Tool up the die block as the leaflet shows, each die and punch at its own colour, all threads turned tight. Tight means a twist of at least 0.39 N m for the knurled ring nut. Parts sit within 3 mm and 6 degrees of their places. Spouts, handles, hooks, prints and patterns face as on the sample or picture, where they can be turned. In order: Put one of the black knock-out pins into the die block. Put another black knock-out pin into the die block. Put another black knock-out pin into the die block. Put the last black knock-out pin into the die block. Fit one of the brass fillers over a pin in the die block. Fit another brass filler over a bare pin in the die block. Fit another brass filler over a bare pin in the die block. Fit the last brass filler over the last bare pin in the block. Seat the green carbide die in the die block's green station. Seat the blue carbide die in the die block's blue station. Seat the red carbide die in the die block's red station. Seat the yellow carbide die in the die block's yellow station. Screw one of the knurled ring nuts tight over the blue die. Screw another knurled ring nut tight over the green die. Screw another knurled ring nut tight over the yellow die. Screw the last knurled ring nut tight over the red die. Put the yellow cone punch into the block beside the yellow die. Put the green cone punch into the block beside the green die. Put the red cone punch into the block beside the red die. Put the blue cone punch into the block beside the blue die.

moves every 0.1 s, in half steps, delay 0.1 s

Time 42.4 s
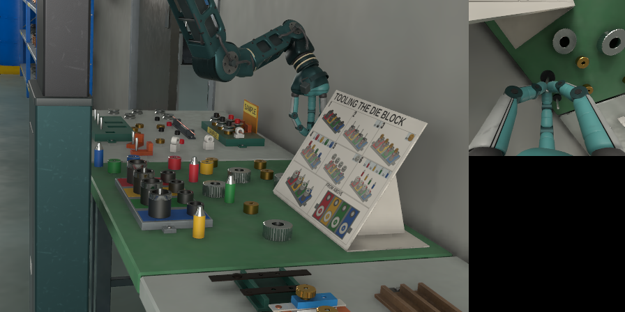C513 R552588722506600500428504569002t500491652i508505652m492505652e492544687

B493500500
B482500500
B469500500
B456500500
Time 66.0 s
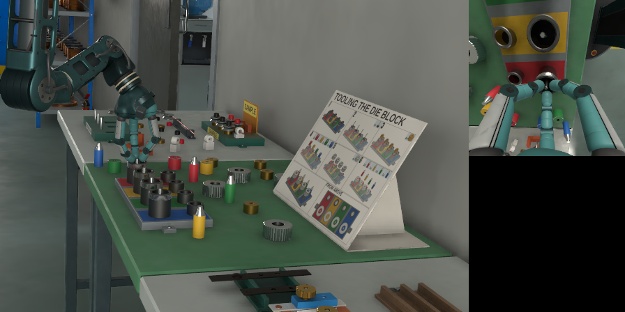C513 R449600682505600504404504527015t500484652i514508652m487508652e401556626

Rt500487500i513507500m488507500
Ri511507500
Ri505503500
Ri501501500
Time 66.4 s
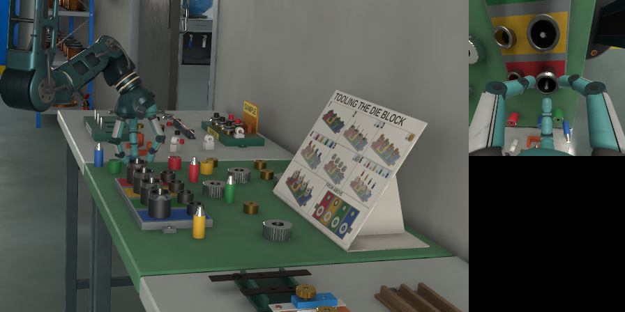C513 R449600682505600504404504527046t500469652i528516652m474515652e401556626

R500498500
R502492501
R503478499
R509470497498502499500
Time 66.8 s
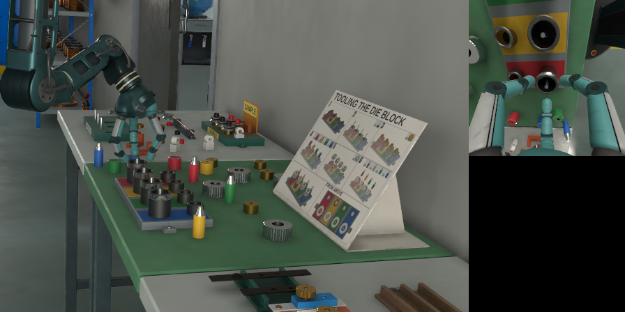C513 R449599682505600504404504527047t500468652i528516652m473516652e401556626

R521472492498504499500
R541480484499510502500
R570488470497516503500
R592492460497520503500
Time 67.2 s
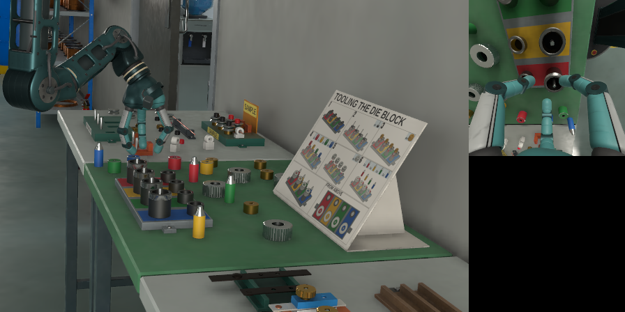C513 R455594679504600503405503532047t500468652i528516652m473516652e402556629

R600498456497522501500
R601500452497522501500
R601502452497522501500
R599504452497522501500
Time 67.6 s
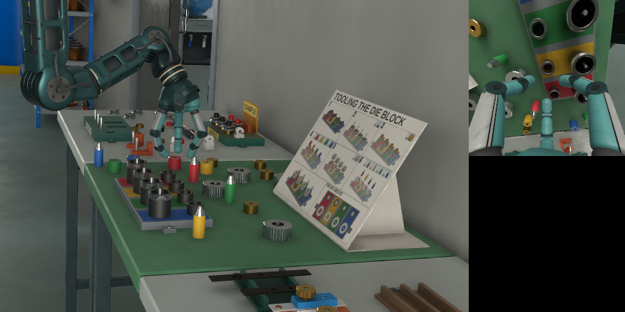C513 R476594670502600501411501546047t500468652i528516652m473516652e408557638

R599506452498520499500
R597508451498520499500
R597512451500520500500
R595518451500520500500
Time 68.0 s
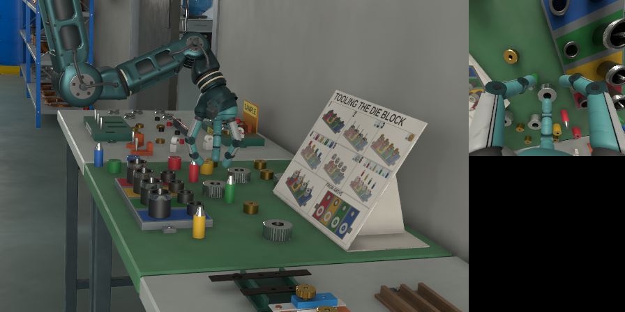C513 R496595660501600500419501559047t500468652i528516652m473516652e421555644

R592528449500520500500
R578536458500520500500
R553538473500514500500
R528530486498508499500
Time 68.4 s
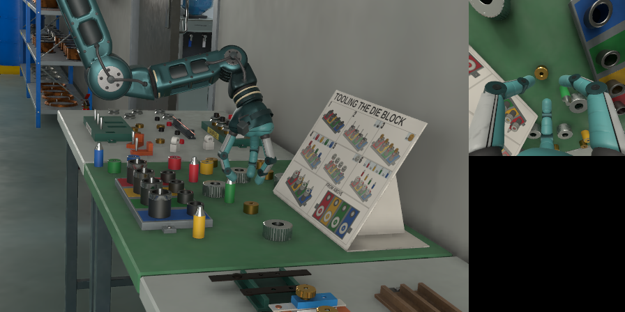C513 R514601650499600501428499570047t500468652i528516652m473516652e437551645

R510516495
hold
R499500502501500498500
hold
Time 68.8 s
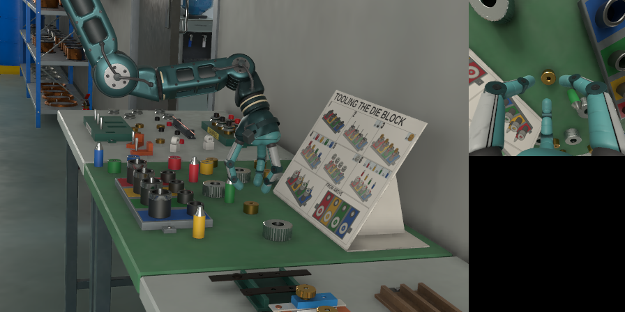C513 R516604649500600500430500571047t500468652i528516652m473516652e440549645

R498504499
R496516501
R495532503
R495548503
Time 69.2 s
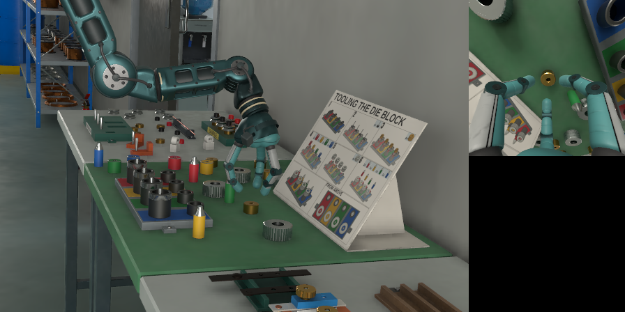C513 R516606649500600500430500571047t500468652i528516652m473516652e440549645

R495552503
R497538501
R500520500
hold
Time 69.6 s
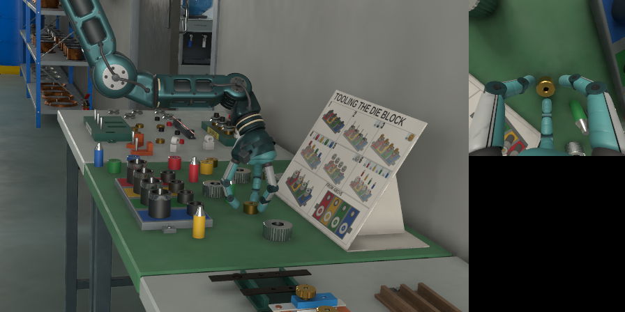C513 R515615650500600500430500571047t500468652i528516652m473516652e439550645

hold
hold
hold
Rt500504500i497498500m504498500
hold
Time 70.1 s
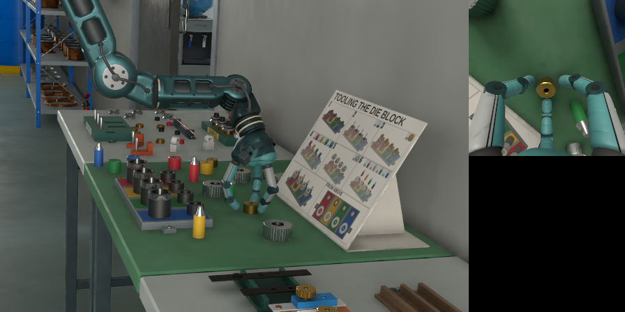C513 R515616649500600500430500571047t500469652i528516652m473516652e439550645

Rt500505500i497498500m504498500
Rt500505500i497498500m504498500
Rt500504500i497498500m504498500
Rt500504500i497498500m504498500
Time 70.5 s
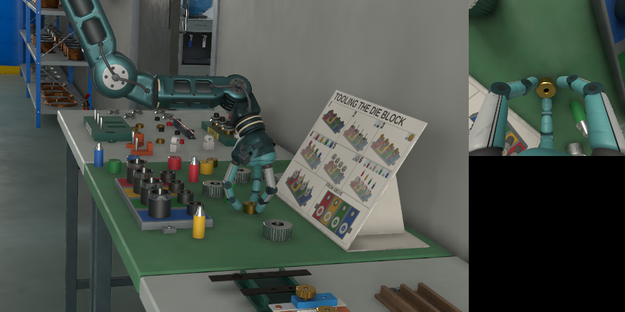C513 R515616649500600500430500571035t500475652i524514652m478513652e439550645

Rt500505500i497498500m504498500
Rt500499500i497498500m501500500
Rt500499500i496498501
Rt500505498i496498498m506496497
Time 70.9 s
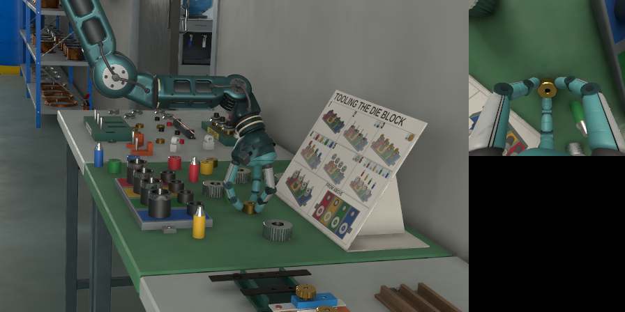C513 R515616649500600500430500571031t500476653i521512652m479512653e439550645

Rt500511496i490494495m513493494
Rt500515494i485491491m518490491
hold
hold
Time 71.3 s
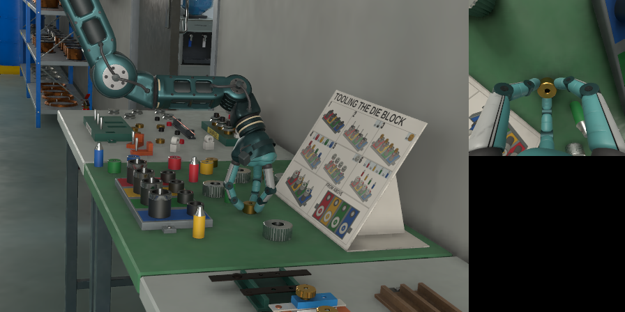C513 R515616649500600500430500571027t500479652i519511651m481511652e439550645

R498478499i486492493
R493454496500504500500
R476436484500510500500
R455428469500516500500t500512495i487493494m515492493
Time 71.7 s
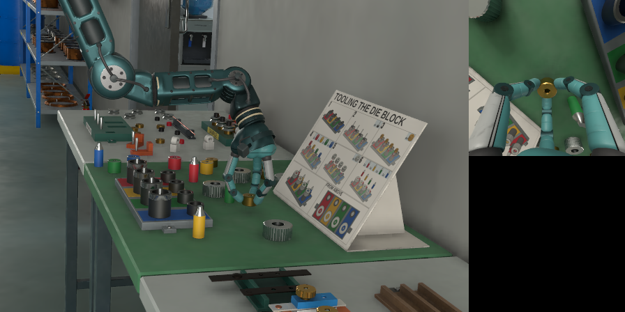C513 R514610649500600500431500573027t500479652i519511651m481511652e438550645

R436428457500518500500t500513494i486492493m517491491
R425434451500520500500
R418446449500522500500
R414456448499522502500
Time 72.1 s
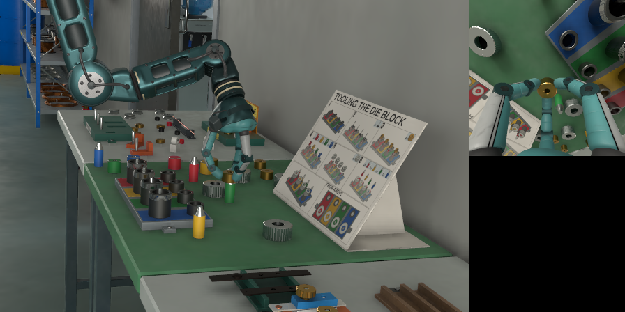C513 R501595640501600500442500581027t500479652i519511651m481511652e429554642

R407472448499520502500
R404486446499518502500
R399498447499520502500
R404504451499520502500
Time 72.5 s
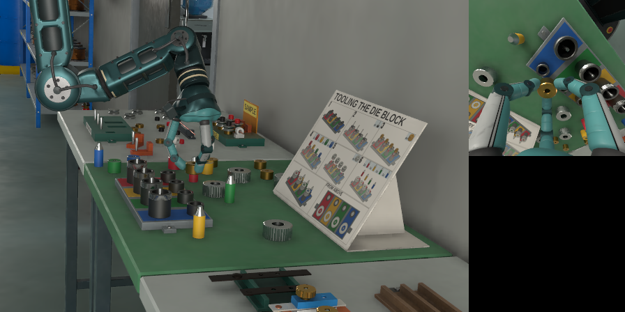C513 R481590629501600501454500589027t500479652i519511651m481511652e413556638

R429508465499514502500i486493493m517491491
R460512479499508502500m517492491
R484518491m517492491
R493520496m517492491
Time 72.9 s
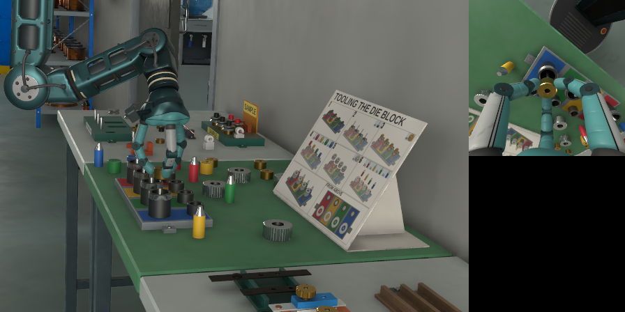C513 R468592622501600501462500593027t500479652i519511651m481511652e400556637

Rm517492492
R500504500m517492492
Ri486493494m517492492
Rm518492491
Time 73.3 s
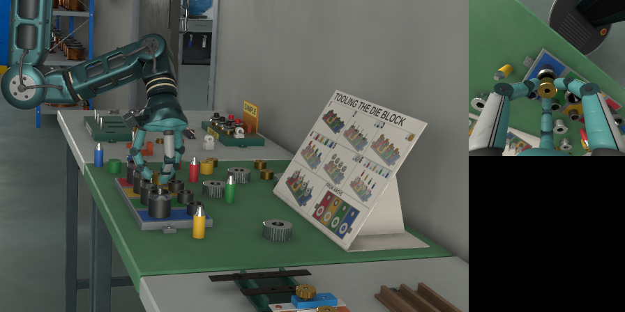C513 R468595622500600500462500593027t500479652i519511651m481511652e398556637

Rm518492491
R500504500i486493493m518492491
R501508503i486493493m518492491
R501510503i486493493m518492491
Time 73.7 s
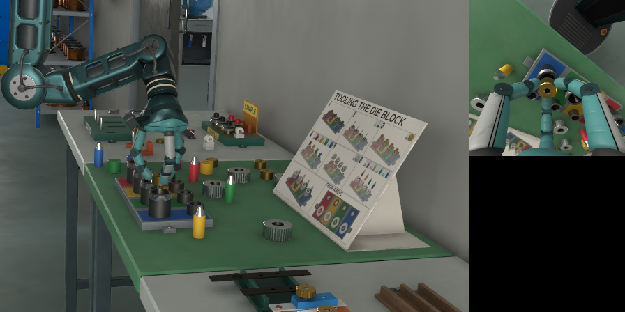C513 R468596622500600500462500593027t500479652i520511652m481511652e398556637

R502510501i486493493m518493491
R500510500i486493493m518493491
R498512499i486493493m518493491
R500512500i486493494m518493492
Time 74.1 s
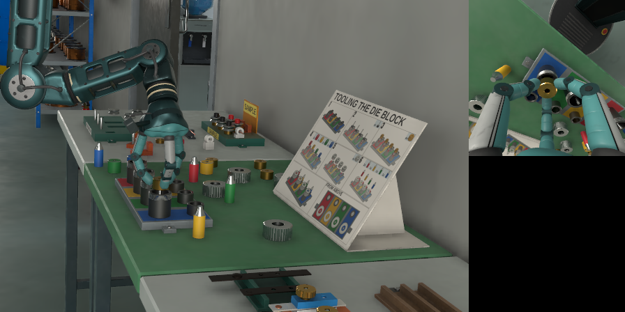C513 R468598622500600500462500593027t500479652i519511651m481511652e398556637

R500510500i486493494m518493492
R500510500i486493494m518493492
R500508500i486493493m518493491
R500504500i486493493m518493491
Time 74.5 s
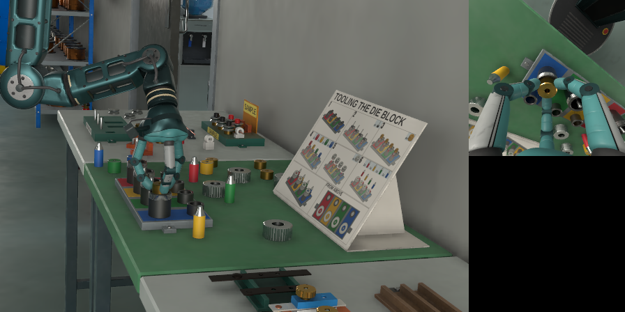C513 R468600622500600500462500593027t500479652i520511652m481511652e397556636

Ri486493493m518493491
Ri486493494m518493492
Ri486493494m518493492
Rt500507497i493497497m509497496
Rt500499500i499500500m501500500
Ri501500500m499500500
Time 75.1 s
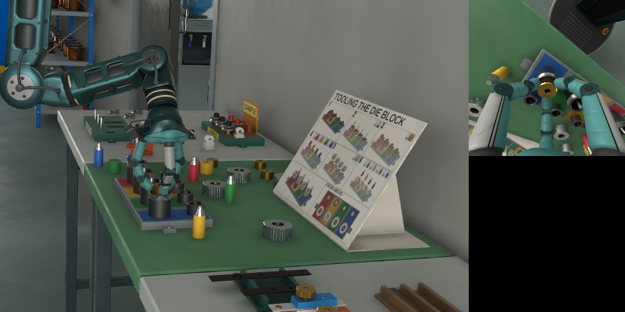C513 R468601622500600500462500593028t500479652i520511652m481511652e397556636

Rt500499500i501501500m499501500
Rt500499500i502501500m498501500
Rt500498500m498501500
Rt500493500i506503500m494503500
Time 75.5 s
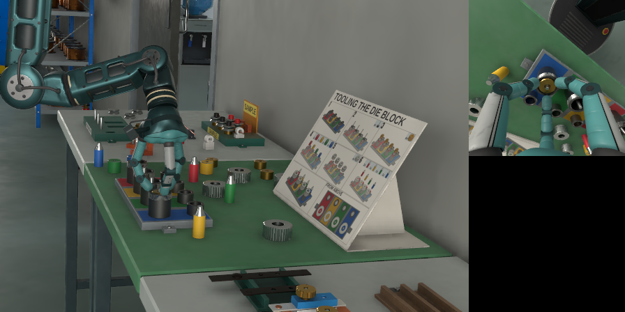C513 R468601622500600500462500593032t500476652i522512652m479512652e397556636

Rt500493500i505503500
hold
Rm498501500
R500498500
